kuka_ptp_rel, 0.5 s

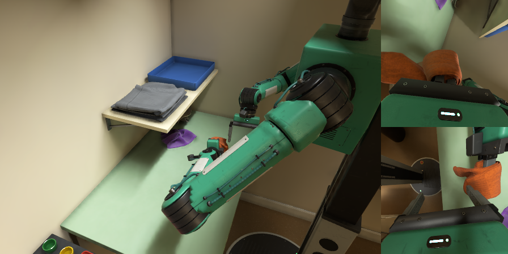R joints 36 39 -74 129 54 -80 155, 322 -56 265, -9 33 -94, 96 27 0, 110. L joints 40 41 -92 106 146 0 173, 431 -15 223, 26 -90 -35, 23 -29 93, 4. Torso joints 920. Base. Camera 63 836 953, 43 -71 -56, -85 -53 2

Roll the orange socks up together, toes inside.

R: PTP_REL {A1 -3.18, A2 3.72, A3 0.75, A4 6.65, A5 -15.16, A6 3.56, A7 4.24}
R: GRIP(110.0)
